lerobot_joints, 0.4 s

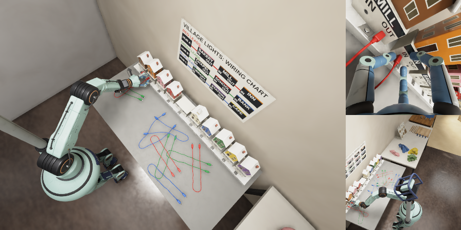R joints -25 55 87 43 -41 34, 711 225 76, 90 -5 -42, 16 -88 46, 35, tips 0 -27 146, 22 12 146, -21 13 146. Torso joints 285. Base. Camera 320 -430 1247, 27 23 -93, 74 -67 5
{"j1.pos": -24.7, "j2.pos": 54.8, "j3.pos": 87.2, "j4.pos": 43.2, "j5.pos": -40.6, "j6.pos": 34.0, "grip.pos": 25, "thumb_x.pos": 0.0, "thumb_y.pos": -26.9, "thumb_z.pos": 145.8, "index_x.pos": 21.9, "index_y.pos": 12.0, "index_z.pos": 146.1, "middle_x.pos": -21.4, "middle_y.pos": 12.8, "middle_z.pos": 146.2, "t1.pos": 285.1, "forward.pos": 0.0, "left.pos": 0.0, "turn_left.pos": 0.0}

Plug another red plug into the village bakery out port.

{"j1.pos": -24.0, "j2.pos": 49.0, "j3.pos": 96.3, "j4.pos": 50.2, "j5.pos": -44.9, "j6.pos": 33.4, "grip.pos": 24, "thumb_x.pos": 0.0, "thumb_y.pos": -24.4, "thumb_z.pos": 146.6, "index_x.pos": 21.9, "index_y.pos": 12.4, "index_z.pos": 146.2, "middle_x.pos": -21.7, "middle_y.pos": 12.4, "middle_z.pos": 146.7, "t1.pos": 285.1, "forward.pos": -0.1, "left.pos": 0.0, "turn_left.pos": 0.0}
